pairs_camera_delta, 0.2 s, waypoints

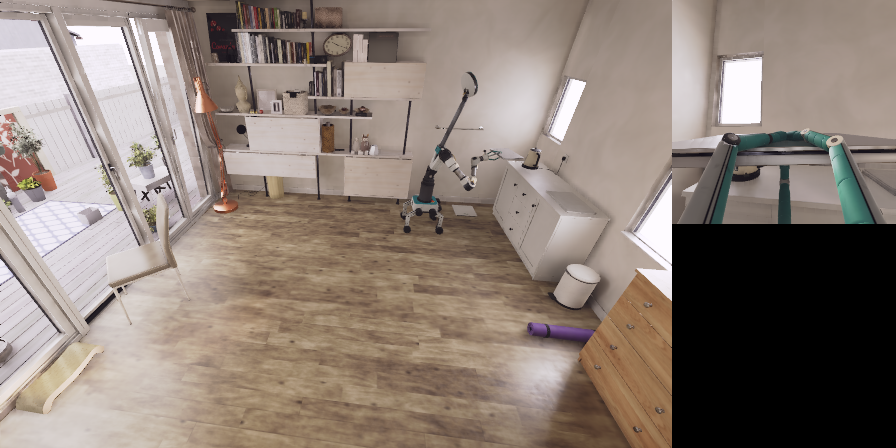R 1853 -804 3346, 94 -29 -18, 17 87 -47, 12, tips 0 0 197, 2 6 198, -26 16 198. Base. Camera 2214, 0 -84 -54

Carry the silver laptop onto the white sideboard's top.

position x=-1 y=-4 z=-3 rotation rx=+0.1 ry=+0.9 rz=-1.3 grip=+24 thumb thumb_x=+0 thumb_y=+23 thumb_z=-11 index index_x=-30 index_y=-22 index_z=-20 middle middle_x=+40 middle_y=-25 middle_z=-16 | base forward=+34 left=+15 turn_left=-1.5
